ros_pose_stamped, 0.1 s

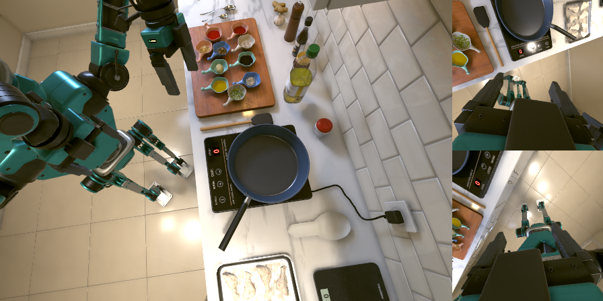R 280 45 366, 0 0 -100, 0 -100 0, 94. L 321 305 388, 34 -23 -91, 28 -90 33, 94. Camera 615 127 812, -22 20 -96, 80 60 -6
right_pose: {position: {x: 0.2797, y: 0.0452, z: 0.3662}, orientation: {x: -1.000, y: 0.000, z: 0.000, w: 0.001}}
right_gripper: {position: 0.0940}
left_pose: {position: {x: 0.3212, y: 0.3047, z: 0.3884}, orientation: {x: 0.963, y: 0.169, z: 0.148, w: 0.146}}
left_gripper: {position: 0.0940}

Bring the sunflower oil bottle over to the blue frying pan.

right_pose: {position: {x: 0.2798, y: 0.0454, z: 0.3663}, orientation: {x: -1.000, y: 0.000, z: 0.000, w: 0.001}}
left_pose: {position: {x: 0.3556, y: 0.3052, z: 0.3930}, orientation: {x: 0.897, y: 0.306, z: 0.196, w: 0.251}}
